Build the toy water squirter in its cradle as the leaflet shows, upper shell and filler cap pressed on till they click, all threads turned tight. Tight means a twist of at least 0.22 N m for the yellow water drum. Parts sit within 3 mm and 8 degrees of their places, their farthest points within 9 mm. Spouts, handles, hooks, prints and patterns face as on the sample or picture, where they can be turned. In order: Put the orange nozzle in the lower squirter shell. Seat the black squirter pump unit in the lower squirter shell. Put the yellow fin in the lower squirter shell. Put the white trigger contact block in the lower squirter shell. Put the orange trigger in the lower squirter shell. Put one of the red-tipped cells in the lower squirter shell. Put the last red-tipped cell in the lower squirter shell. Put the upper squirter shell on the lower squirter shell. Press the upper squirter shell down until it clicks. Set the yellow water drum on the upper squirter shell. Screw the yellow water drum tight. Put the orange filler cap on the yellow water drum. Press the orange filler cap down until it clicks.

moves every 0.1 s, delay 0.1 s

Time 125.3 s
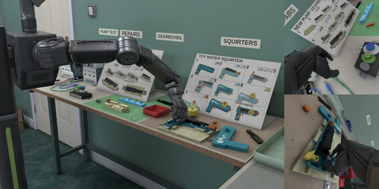C517 R534627560477595481555497416007t515526591i515554592m505536562r491534555l482533550e479545549 L391599704500600500406500466020t513483604i513438605m505463562r492466555l482467550e294555692

hold
R499499499500500499500
R499499499501499498500
R498499499502498496500
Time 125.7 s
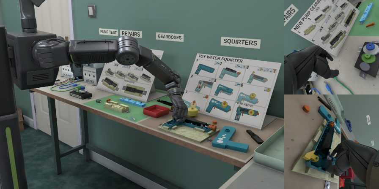C517 R534627560477596481555497416007t515526591i515553592m505536562r491534555l482533550e478545549 L391599704500600500406500466020t513483604i513438605m505463562r492466555l482467550e294555692

R498500499503496495500
R497500499504495494500
R497500499503495495500e500497486
R498500500503496496500
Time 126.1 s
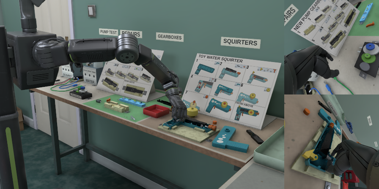C517 R534627560484597484559496419007t515526591i515554592m505536562r491534555l482533550e478542545 L391599704500600500406500466020t513483604i513438605m505463562r492466555l482467550e294555692

Ri500499500
hold
hold
hold
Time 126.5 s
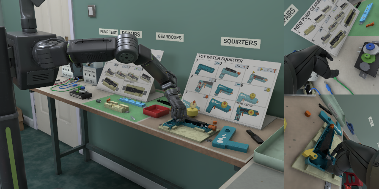C517 R534627560487598485561496421007t515526591i515554592m505536562r491534555l482533550e478542542 L391598704500600500406500466020t513483604i513438605m505463562r492466555l482467550e294555692

hold
hold
hold
hold
Ri500498499
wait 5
Ri500497500
hold
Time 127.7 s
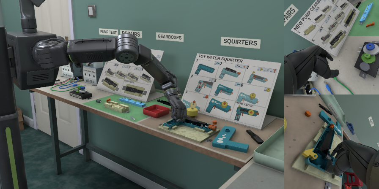C517 R534627560487598485561496421007t515526591i515554592m505536562r491534555l482533550e478542542 L391599704500600500406500466020t513483604i513438605m505463562r492466555l482467550e294555692

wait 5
Ri501497499
hold
hold
hold
Ri500497499
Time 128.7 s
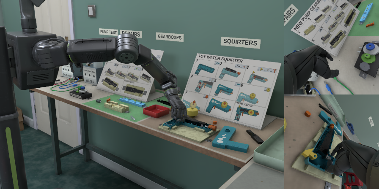C517 R534627560487598485561496421007t515526591i515554592m505536562r491534555l482533550e478542542 L391599704500600500406500466020t513483604i513438605m505463562r492466555l482467550e294555692

hold
hold
hold
hold
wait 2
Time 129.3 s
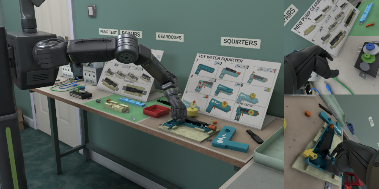C517 R534627560487598485561496421007t515526591i515554592m505536562r491534555l482533550e478542542 L391599704500600500406500466020t513483604i513438605m505463562r492466555l482467550e294555692

hold
hold
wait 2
Ri500497498
hold
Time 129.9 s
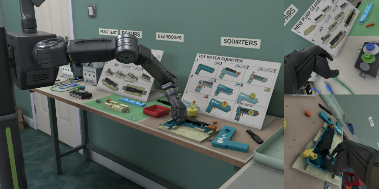C517 R534627560487598485561496421007t515526591i515554592m505536562r491534555l482533550e478542542 L391599704500600500406500466020t513483604i513438605m505463562r492466555l482467550e294555692

R498498500
R498493500
R498487500
R499481499i500498500
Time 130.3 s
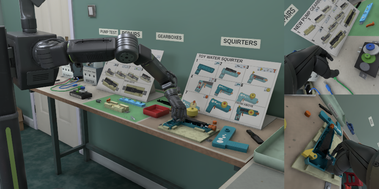C517 R534626560487598485561496421006t515526591i515553591m505536562r491534555l482533550e478541542 L392599704500600500406500466020t513483604i513438605m505463562r492466555l482467550e294555692

R500479499i500501501
R500481499i500502501
R499486499
R499491499
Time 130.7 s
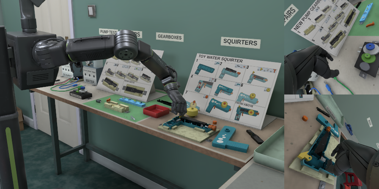C517 R534620560487598485561496421006t515526591i515552591m505536562r491534555l482533550e478538539 L391599704500600500406500466020t513483604i513438605m505463562r492466555l482467550e294555692

R499495499
hold
hold
R500499499
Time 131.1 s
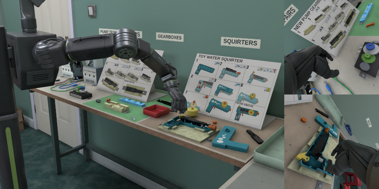C517 R534617560487598485561496421006t515526591i515553591m505536562r491534555l482533550e477537539 L391599704500600500406500466020t513483604i513438605m505463562r492466555l482467550e294555692

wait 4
Ri499501501
Rt500496504i498505506
Rt500486511i497516513
Rt500476513i497528512
Rt499470509i500529506
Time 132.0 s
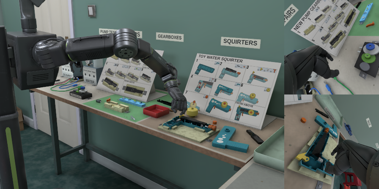C517 R534617560487598485561496421027t515514601i512569604m505536562r491534555l482533550e477537539 L391599704500600500406500466020t513483604i513438605m505463562r492466555l482467550e294555692

Rt499477503i501518501
Rt498487499i501508499
Rt499495498
hold
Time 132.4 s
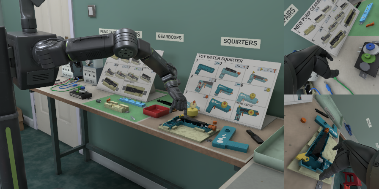C517 R534617560487598485561496421058t513491604i513588604m505536562r491534555l482533550e477537539 L391599704500600500406500466020t513483604i513438605m505463562r492466555l482467550e294555692

R499497500t500506501i500497501
R497490501t500512501i500492501
R495483504500499499500t500516501i500488501e498487501
R491483507501494500500t500513500i500490500e497483498
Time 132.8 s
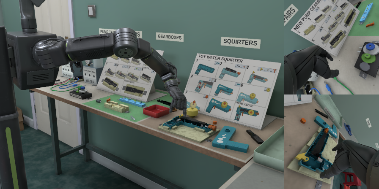C517 R533615560487598485561496421048t513498604i513581606m505536562r491534555l482533550e477536538 L391599704500600500406500466020t513483604i513438605m505463562r492466555l482467550e294555692

R488487511501487500500t500512500i500494499
R484492515502479501500t500513500i500494499
R482496519503473501500t500514500i500490500
R478498522504469502500t500511500i500489500
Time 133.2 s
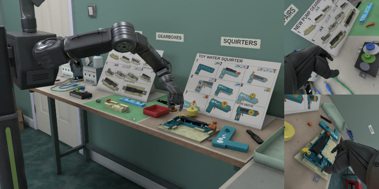C517 R529611565490598485574497433027t513514605i513571606m505536562r491534555l482533550e476530536 L391599704500600500406500466020t513483604i513438605m505463562r492466555l482467550e294554692

R476499525504467502500t500502500i500489500e495499477
R474500527504466501500t500502500i500494500e496509473
R474500528504466501500t500502500i500494500e497516473
R474500527504466501500t500505499i501493499e497520474
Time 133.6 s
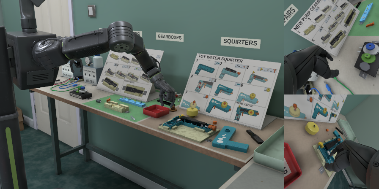C517 R521611574494599486594501467015t513520605i513560606m505536562r491534555l482533550e474529528 L391599704500600500406500466020t513483604i513438605m505463562r492466555l482467550e294555692

R474499526504467502500t502520494i503479493m500500498r500500498l501500498e496520474
R474499526504467502500t500505499i500493499m500501500r501500500l501500500e496520477
R475499526504467502500t501514495i502486495m500500498r500500498l501500499e496517481
R475500526505466501500t499490503i498511503m500500501r500500501l500500501e496515485
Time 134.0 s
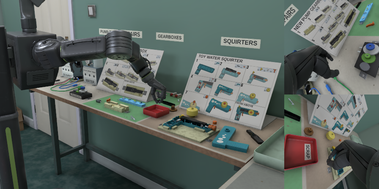C517 R512611584498599488600503508000t514532602i514546603m505537561r492534555l482533549e473536519 L391598704500600500406500466020t513483604i513438605m505463562r492466555l482467550e294555692

R475500527505466501500m500500501e497513489
R475500526504466501500e498508493
R475500526504466502500
R474500526504466502500
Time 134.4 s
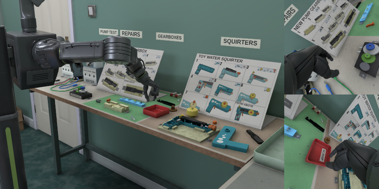C517 R504611593501600492588503548009t513524604i513555605m505537562r492534555l482533550e472540515 L391598704500600500406500466020t513483604i513438605m505463562r492466555l482467550e294554692

R474500527504466502500
R475500527504466502500
R475500527504466502500e503503506
R475500527504466502500
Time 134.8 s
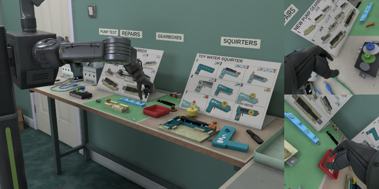C517 R495611603501600497561502579011t513523605i513556605m505537562r492534555l482533550e472541515 L391599704500600500406500466020t513483604i513438605m505463562r492466555l482467550e294554692

R475500527503466501500
R475500527502467501500
R475500527501467501500
R475500528501466501500
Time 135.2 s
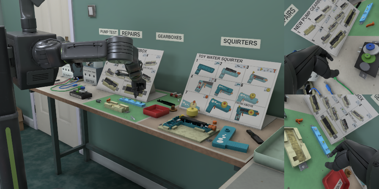C517 R486611613501600500523500597011t513523605i513556605m505537562r492534555l482533550e474540520 L391599704500600500406500466020t513483604i513438605m505463562r492466555l482467550e294554692

R475500528500466501500
R475500527500466500500
R475499527500466500500
R474499527501466500500e506514535
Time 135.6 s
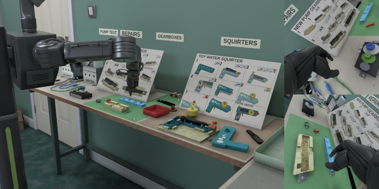C517 R477611623500600499482501598011t513523605i513556605m505537562r492534555l482533550e477541530 L391599704500600500406500466020t513483604i513438605m505463562r492466555l482467550e294554692

R474499527501465501500e505516538
R473499527501465501500e504515539 Le502501501
R474499527501466500500e502515541
R474500527501466500500e499513545
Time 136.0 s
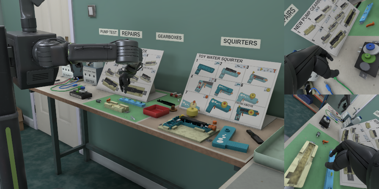C517 R467611634500600499439500579011t513523605i513556605m505537562r492534555l482533550e479547547 L391599704500600500406500466020t513483604i513438605m505463562r492466555l482467550e294555692

R474499527501466500500
R474499527501466500500
R475499527500466500500
R475500527500466500500e484504556
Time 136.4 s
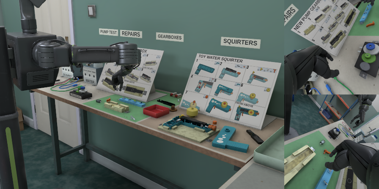C517 R459611643500600500415500552011t513523605i513556605m505537562r492534555l482533550e477551559 L391599704500600500406500466020t513483604i513438605m505463562r492466555l482467550e294556692

R476500526500467500500
R479500521501467500500
R483503516501470500500e479503543
R485509515501477500500e479501538 Le502501501
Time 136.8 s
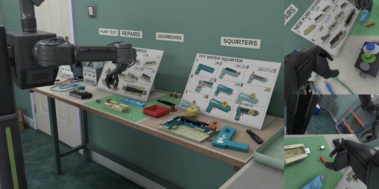C517 R451611652499600500401499513011t513523605i513556605m505537562r492534555l482533550e471553578 L391599704500600500406500466020t513483604i513438605m505463562r492466555l482467550e294554692

R486515514500486499500
R490518510500493499500
R494518504
R498512501
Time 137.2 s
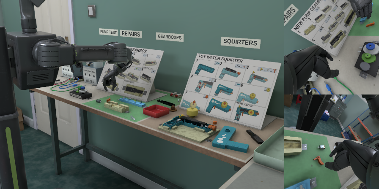C517 R447617657500600500400500496011t513523605i513556605m505537562r492534555l482533550e465554589 L391599704500600500406500466020t513483604i513438605m505463562r492466555l482467550e294555692

R500507499
R500503499
hold
hold
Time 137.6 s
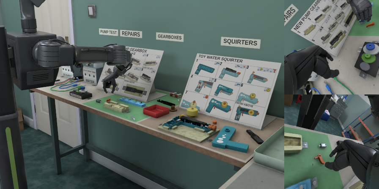C517 R447620657500600500400500496011t513523605i513556605m505537562r492534555l482533550e464557590 L391599704500600500406500466020t513483604i513438605m505463562r492466555l482467550e294555692

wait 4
R499506498
R499513497
R499520497
R499523497
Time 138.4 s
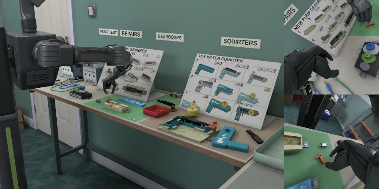C517 R446621657500600500400500496011t513523605i513556605m505537562r492534555l482533550e464558590 L391599704500600500406500466020t513483604i513438605m505463562r492466555l482467550e294555692

R499519498
R499514499
R500508499e496503505
R500505499
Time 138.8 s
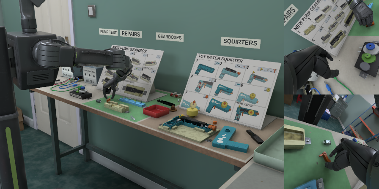C517 R446629657500600500400500496011t513523605i513556605m505537562r492534555l482533550e462562591 L391599704500600500406500466020t513483604i513438605m505463562r492466555l482467550e294555692

hold
hold
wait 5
Rt499506500i500496501
Ri500496500
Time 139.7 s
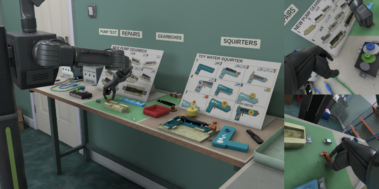C517 R446630657500600500400500496011t513523605i513556605m505537562r492534555l482533550e462562592 L391599704500600500406500466020t513483604i513438605m505463562r492466555l482467550e294554692

Ri500495500
Rt500506500i501493500
hold
Rt501506500i501494500
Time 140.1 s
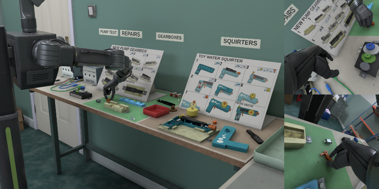C517 R446630657500600500400500496003t512529605i513551606m505537562r492534555l482533550e462562592 L391599704500600500406500466020t513483604i513438605m505463562r492466555l482467550e294554692

Rt501503499i501495499
Rt501507497i501491497m500500499r500500499l500500499
Rt501511495i502487495m500500497r500500497l501500498
hold
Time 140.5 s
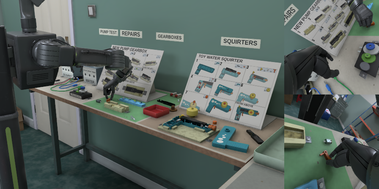C517 R446630657500600500400500496000t513531605i513549606m505537562r492534555l482533550e462562592 L391599704500600500406500466020t513483604i513438605m505463562r492466555l482467550e294554692

Rt501513496m500500497l501501498
Rt501512497m500500497r500500498l501500498
Rr500500498
Rt501512496m500500497r500500498l500500498
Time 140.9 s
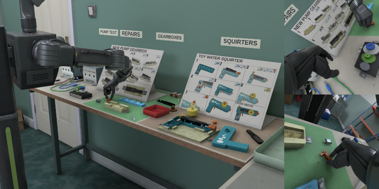C517 R446630657500600500400500496000t512531605i513548606m505537558r492534552l483533547e462562592 L391599704500600500406500466020t513483604i513438605m505463562r492466555l482467550e294554692

hold
Rm500500498r500500498l500500498
R500496498m500500498r500500498l500500498
R500490498
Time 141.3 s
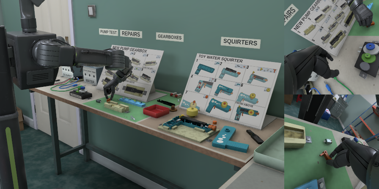C517 R446630657500600500400500496000t512531605i513548606m505537556r492534550l482533545e462562592 L391599704500600500406500466020t513483604i513438605m505463562r492466555l482467550e294554692

R499481498
R499472499m500501498r500501499l500501499
R500466499
R500464499e505480496
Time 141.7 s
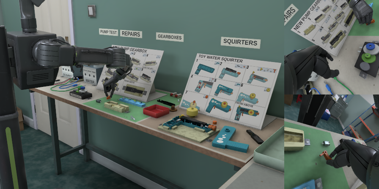C517 R446624657500600500400500496000t512531605i513548606m505537554r492534548l482533544e463559590 L391599704500600500406500466020t513483604i513438605m505463562r492466555l482467550e294554692

R500468498e504482497
R500474498t502512496r499501499l500501500e502484500
R499483499
R499491499
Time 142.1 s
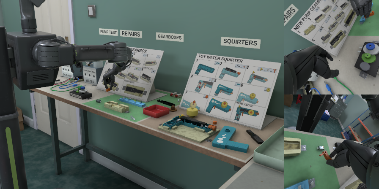C517 R446613657500600500400500496000t512531605i513548606m505538553r492535548l482534543e465553589 L391599704500600500406500466020t513483604i513438605m505463562r492466555l482467550e294555692

hold
hold
hold
hold
B502495498
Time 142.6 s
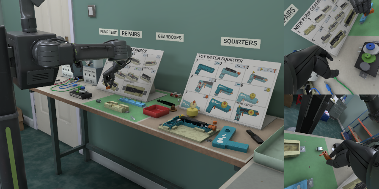C517 R446611657500600500400500496000t512531605i513548606m505538553r491535547l482535543e465551589 L391599704500600500406500466020t513483604i513438605m505463562r492466555l482467550e294554692

B505486495
B508475491
B511465487
B515457484
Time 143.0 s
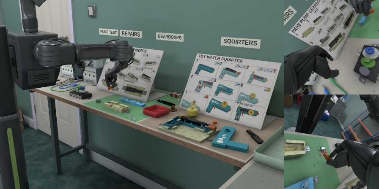C517 R452611653500600500400500497000t512531605i513548606m505538553r491535547l482535543e470551584 L397599701500600500405500468020t513483604i513438605m505463562r492466555l482467550e301554690

B517450481
B518444479
B519440478
B520438477
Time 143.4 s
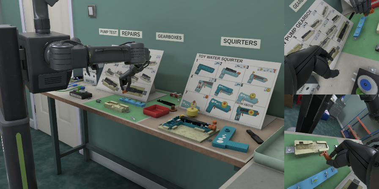C517 R474611633500600500400500503000t512531605i513548606m505538553r491535547l482535543e488551563 L423599684500600500404500473020t513483604i513438605m505463562r492466555l482467550e325554679

B521437476
B521437476
B519440477
B518444479
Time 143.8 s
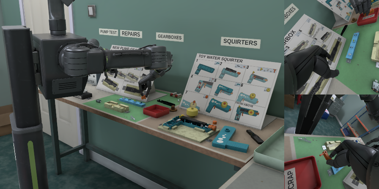C517 R500611606500600500401500510000t512531605i513548606m505538553r491535547l482535543e509551536 L453599661500600500402500480020t513483604i513438605m505463562r492466555l482467550e355554663

B516450481
B514458484
B511467488
B508476491
